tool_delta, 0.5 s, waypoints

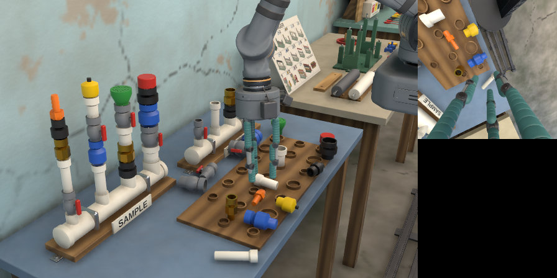R 121 553 980, 6 98 -17, 98 -9 -20, 44. Base. Camera 1504, 0 43 90, 100 0 0

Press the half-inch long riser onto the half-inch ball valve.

R437482634502494486500 B500500500
